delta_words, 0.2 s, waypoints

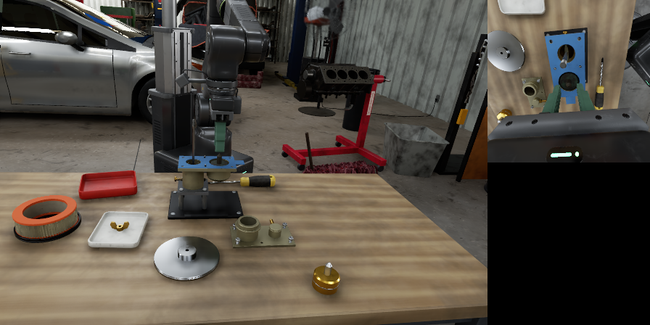R -40 271 750, 0 100 0, -14 0 99, 30. Base. Camera 439, 3 39 92, 100 -7 0

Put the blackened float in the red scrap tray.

R down 27 tipaway 0 B500500500
